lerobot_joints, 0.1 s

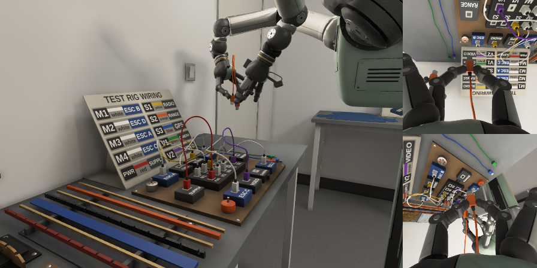R joints 122 37 -128 89 -72 58 -80, 496 -207 246, -39 36 -85, -77 -63 9, 10, tips 0 -10 143, 23 102 129, 0 18 147, -23 104 128. L joints 133 -13 -105 117 -69 2 122, 426 -98 241, 53 -1 -85, 10 99 5, 10, tips 0 15 146, 23 -102 130, 0 -13 144, -23 -103 129. Torso joints 722. Base. Camera 160 801 317, 41 -89 -21, -91 -42 0
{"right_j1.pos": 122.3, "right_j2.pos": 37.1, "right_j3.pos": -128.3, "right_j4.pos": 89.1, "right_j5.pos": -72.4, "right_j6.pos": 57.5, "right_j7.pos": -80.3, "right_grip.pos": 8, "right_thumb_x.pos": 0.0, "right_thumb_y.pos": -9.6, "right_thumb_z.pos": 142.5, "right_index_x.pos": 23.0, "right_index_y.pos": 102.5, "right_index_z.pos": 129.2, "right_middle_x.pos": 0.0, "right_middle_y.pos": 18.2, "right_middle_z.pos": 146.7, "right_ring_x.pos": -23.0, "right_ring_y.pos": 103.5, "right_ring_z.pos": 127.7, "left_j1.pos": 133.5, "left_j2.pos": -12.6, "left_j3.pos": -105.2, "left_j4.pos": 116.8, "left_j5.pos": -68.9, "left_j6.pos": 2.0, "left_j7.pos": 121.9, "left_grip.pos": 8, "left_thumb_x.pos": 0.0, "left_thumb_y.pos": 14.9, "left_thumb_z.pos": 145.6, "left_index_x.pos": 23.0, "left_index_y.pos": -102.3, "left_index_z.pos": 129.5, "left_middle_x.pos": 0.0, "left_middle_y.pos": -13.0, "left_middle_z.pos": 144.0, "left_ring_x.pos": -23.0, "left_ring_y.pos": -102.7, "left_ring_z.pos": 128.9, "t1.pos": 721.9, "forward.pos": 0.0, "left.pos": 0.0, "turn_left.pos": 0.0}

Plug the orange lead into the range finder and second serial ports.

{"right_j1.pos": 122.2, "right_j2.pos": 37.2, "right_j3.pos": -128.2, "right_j4.pos": 89.1, "right_j5.pos": -72.4, "right_j6.pos": 57.5, "right_j7.pos": -80.2, "right_grip.pos": 0, "right_thumb_x.pos": 0.0, "right_thumb_y.pos": 1.6, "right_thumb_z.pos": 137.3, "right_index_x.pos": 23.0, "right_index_y.pos": 102.2, "right_index_z.pos": 128.6, "right_middle_x.pos": 2.0, "right_middle_y.pos": -0.6, "right_middle_z.pos": 138.9, "right_ring_x.pos": -25.0, "right_ring_y.pos": 103.5, "right_ring_z.pos": 127.6, "left_j1.pos": 133.5, "left_j2.pos": -12.6, "left_j3.pos": -105.2, "left_j4.pos": 116.7, "left_j5.pos": -69.0, "left_j6.pos": 2.0, "left_j7.pos": 121.9, "left_grip.pos": 0, "left_thumb_x.pos": 0.0, "left_thumb_y.pos": 0.3, "left_thumb_z.pos": 139.8, "left_index_x.pos": 23.0, "left_index_y.pos": -102.6, "left_index_z.pos": 129.4, "left_middle_x.pos": 0.0, "left_middle_y.pos": 4.9, "left_middle_z.pos": 135.8, "left_ring_x.pos": -23.0, "left_ring_y.pos": -103.4, "left_ring_z.pos": 128.6, "t1.pos": 721.9, "forward.pos": 0.3, "left.pos": 0.4, "turn_left.pos": 0.0}
